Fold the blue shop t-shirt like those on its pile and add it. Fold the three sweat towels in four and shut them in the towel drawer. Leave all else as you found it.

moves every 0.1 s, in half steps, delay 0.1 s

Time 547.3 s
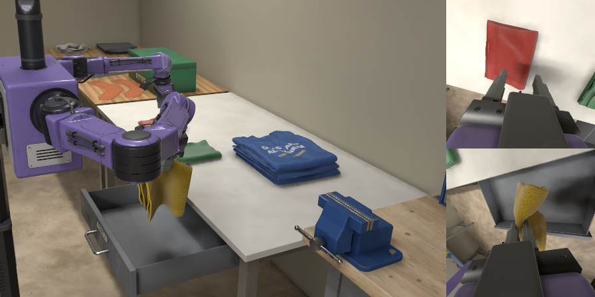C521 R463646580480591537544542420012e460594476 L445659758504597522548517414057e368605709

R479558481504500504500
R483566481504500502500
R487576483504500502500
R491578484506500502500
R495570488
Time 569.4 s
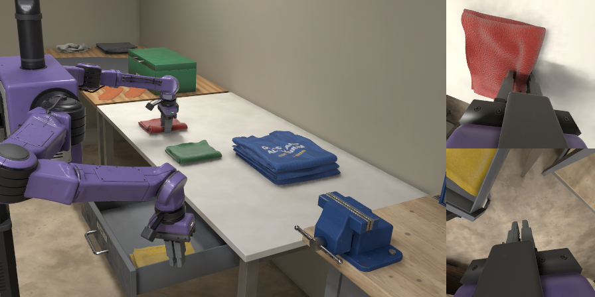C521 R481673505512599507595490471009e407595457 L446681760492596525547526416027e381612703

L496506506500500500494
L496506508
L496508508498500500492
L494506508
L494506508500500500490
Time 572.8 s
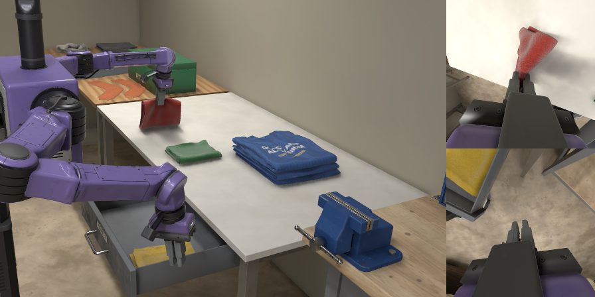C521 R481673505512599507595490471009e407595457 L438650763486595528545531416011e372599708

L474442457
L474448451500500504500
L476458449500500504500e462488506
L478470449e466496506
L479482447502500504500
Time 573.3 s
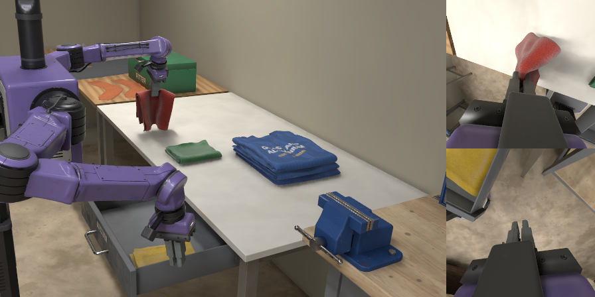C521 R481673505512599507595490471009e407595457 L433640754484594529545533417011e363596710

L481490445
L481492441
L481494439
L483494437
L485496433
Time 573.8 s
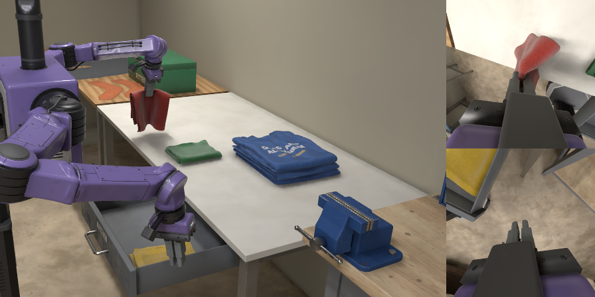C521 R481673505512599507595490471009e407595457 L429638742484594530544535417011e356595711

L485496431500500502500
L487496429
L488496426
L488496426500498502500
L488496426e496498500
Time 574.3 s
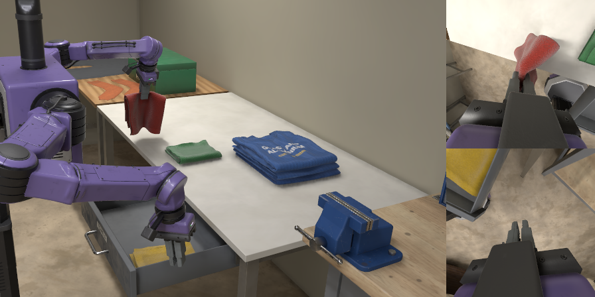C521 R481673505512599507595490471009e407595457 L427637727483594531544535418011e353593711

L490498426
L490498426502500502500
L492498426
L492498426
L493498428
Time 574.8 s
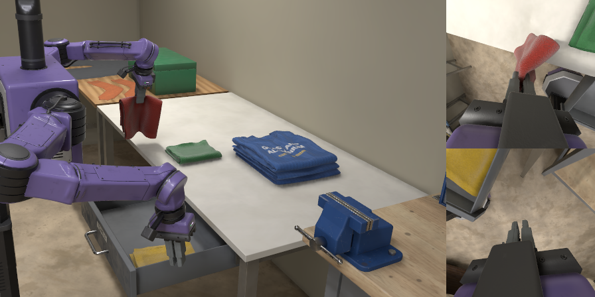C521 R481673505512599507595490471009e407595457 L425636712482593532544537418011e353591711

L493498428
L495500430502500502500
L495502430
L497500430e524492499
L497502428
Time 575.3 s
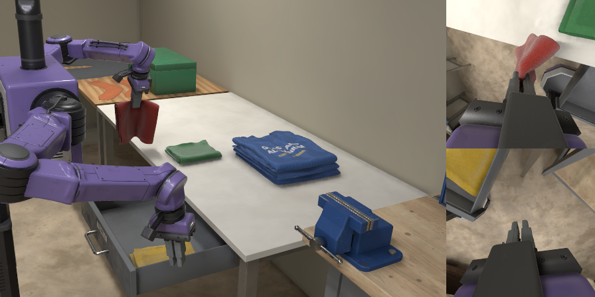C521 R481673505512599507595490471009e407595457 L424636697482592533544538419011e356588710

L497502428
L499504428502500502500
L499504428
L499506428
L501506428
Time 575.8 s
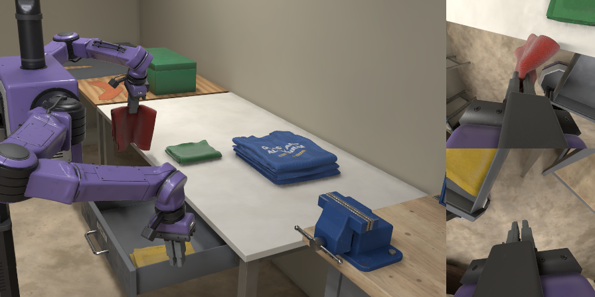C521 R481673505512599507595490471009e407595457 L424637683481592534544539419011e362586710

L501506428502500502500e548486490
L503506430
L503508430
L503508432
L503510432
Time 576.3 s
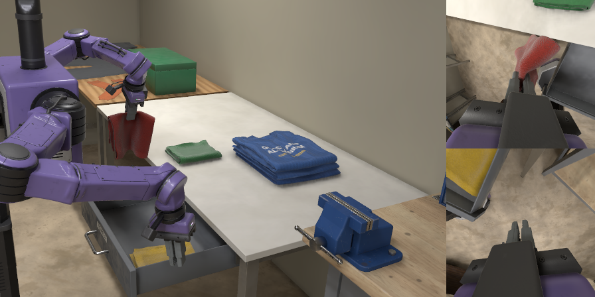C521 R481673505512599507595490471009e407595457 L424639667480591535543541420011e375581706

L503510434502500500500e555488475
L503510436e555490473
L505512438502500502500e557494471
L505516438e557498469
L507520436502500502500e560500465
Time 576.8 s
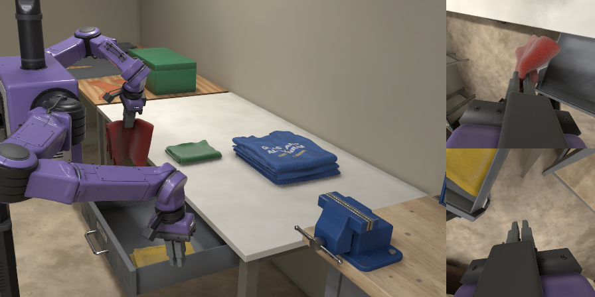C521 R481673505512599507595490471009e407595457 L425641654479591537543542420011e387579700

L507528436502500502500e562504461
L507534434504500502500e564510459
L507540436
L507546438502500502500
L507550446502500502500
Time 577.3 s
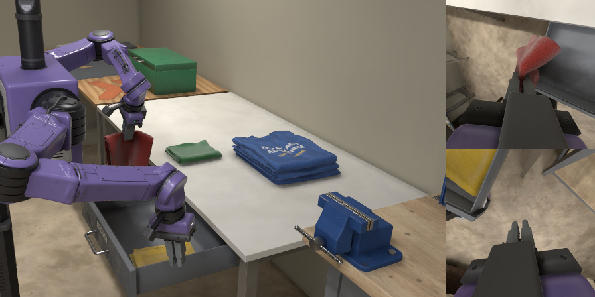C521 R481673505512599507595490471009e407595457 L427648640478590539543545421011e400581691

L506552454e548536458
L506554464504500502500e539536468
L505556474504500502500e533540470
L505560484506500502500e527538475
L504562490506500504500e523542477
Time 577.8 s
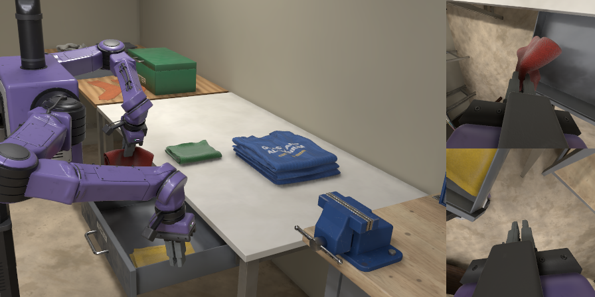C521 R481673505512599507595490471009e407595457 L428660633477588541542547423011e408589684

L502556496506500504500e519536479
L500542498506500502500e513530485
L500526500
hold
L500504500
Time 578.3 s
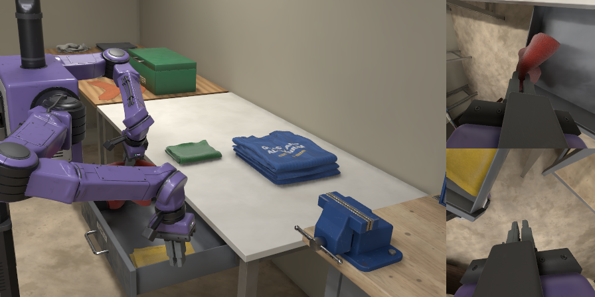C521 R481673505512599507595490471009e407594457 L428668632475586544541551424011e411594681

hold
hold
hold
hold
hold
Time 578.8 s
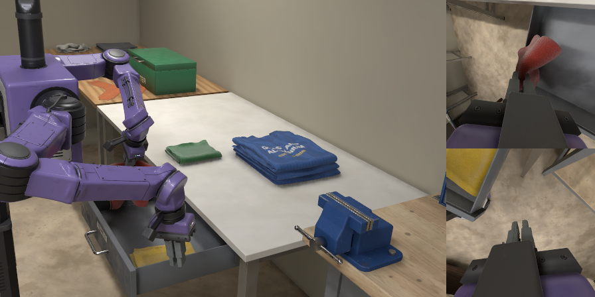C521 R481673505512599507595490471009e407594457 L428668632475586544541551424011e411595681

hold
hold
L502504496502500502500
L504508490
L507516482504502502500
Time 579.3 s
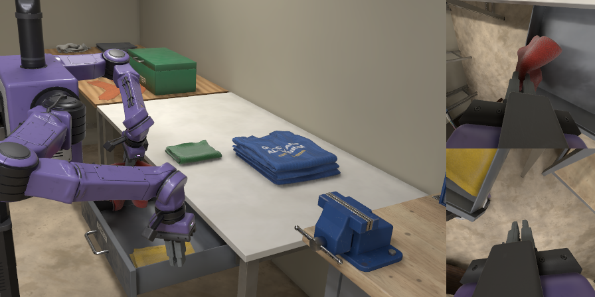C521 R481673505512599507595490471009e407594457 L428669632475586545541551425011e412595680

L511520477506502502500
L511522475
L513524475506500502500
L513524475506500504500
L513526475506500504500e520526459
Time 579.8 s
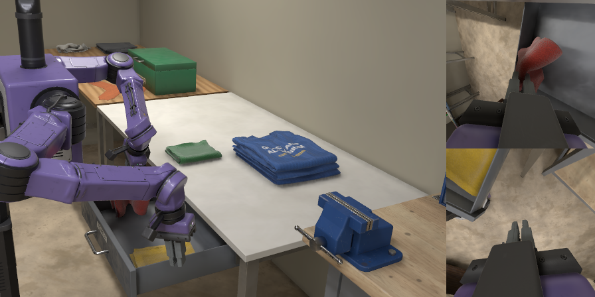C521 R481673505512599507595490471009e407594457 L431673627474584548540555426011e416597673

L511528477506500504500e518524461
L511528477506500504500e516528461
L511526477506500504500e516522459
L513522475506500504500
L513520473506500502500
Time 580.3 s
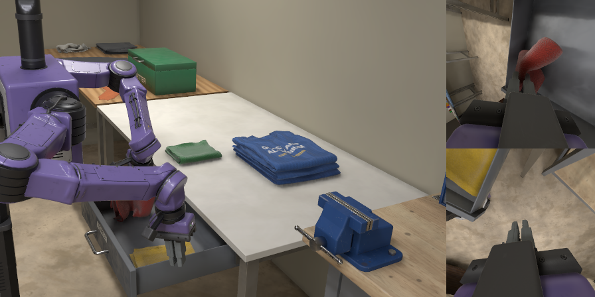C521 R481673505512599507595490471009e407595457 L433679622471580552538560429011e420602665

L515516473506500502500
L515514471506500502500
L517512469
L516512467504500502500
L516510467504500502500e508516456
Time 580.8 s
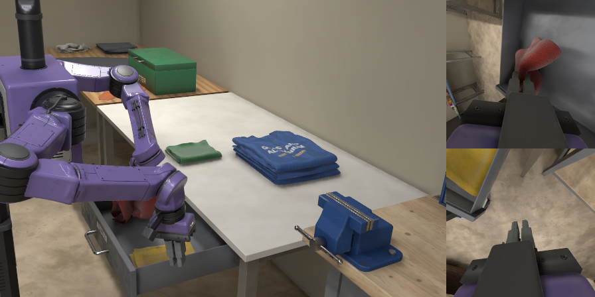C521 R481673505512599507595490471009e407595457 L437682616470578555537563431011e423604655

L516512467504502502500
L516512467
L517514469
L517514469
L517514469500500500500
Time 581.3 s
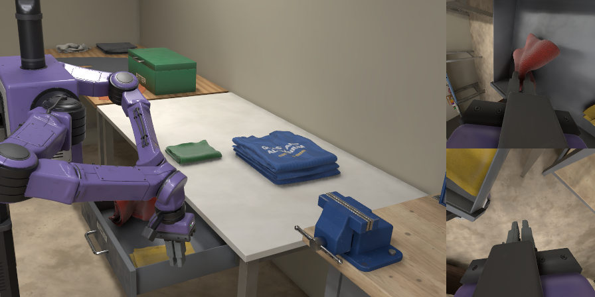C521 R481673505512599507595490471009e407595457 L440685609470577557536564432011e424607646

L517514469
L515512475e498520468
L511510481
L505506488
hold
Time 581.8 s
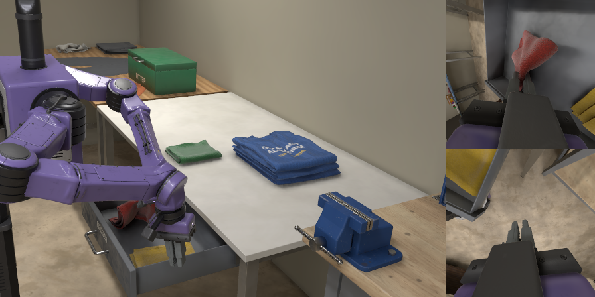C521 R481673505512599507595490471009e407595457 L443687604469576557536564433011e424610640

hold
hold
L502504494496500498500
L505510488492500496500
L511516481486500493500
L515520477484498491500
